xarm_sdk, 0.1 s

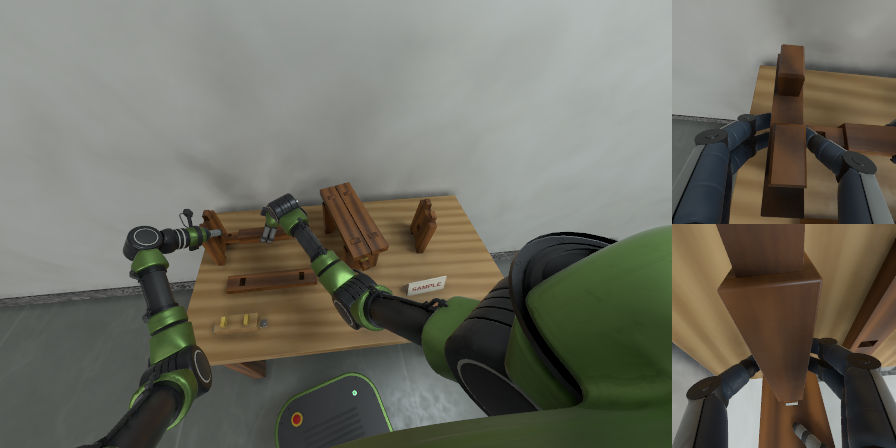R 706 38 849, 9 45 -89, -97 23 2, 32, tips 0 -24 145, 12 25 146, -12 25 146. L 737 221 904, 67 -15 -72, -23 -97 -2, 20, tips 0 19 144, 12 -18 145, -12 -17 145. Base. Camera 107 -25 1578, 59 -22 -78, -35 -94 0
right.set_servo_cartesian([706.0, 38.2, 849.3, 178.6, 27.5, -104.1])
right.set_gripper_position(215)
right.move_thumb(0.0, -24.1, 144.6)
right.move_index(11.5, 24.8, 146.1)
right.move_middle(-11.5, 24.8, 146.2)
left.set_servo_cartesian([736.9, 220.7, 903.7, -178.7, -43.7, -14.4])
left.set_gripper_position(135)
left.move_thumb(0.0, 19.5, 144.2)
left.move_index(11.5, -17.8, 145.2)
left.move_middle(-11.5, -17.4, 145.3)
base.move(0.0, 0.0, 0.0)

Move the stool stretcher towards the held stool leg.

right.set_servo_cartesian([711.1, 50.1, 850.4, 177.9, 27.6, -103.8])
right.set_gripper_position(117)
right.move_thumb(0.0, -0.6, 136.1)
right.move_index(11.5, 4.3, 139.1)
right.move_middle(-11.5, 3.4, 139.1)
left.set_servo_cartesian([736.6, 220.7, 903.6, -178.7, -43.7, -14.4])
left.set_gripper_position(36)
left.move_thumb(0.0, -0.9, 136.0)
left.move_index(11.5, 1.4, 136.8)
left.move_middle(-11.5, 1.2, 137.6)
base.move(0.0, 0.1, 0.0)
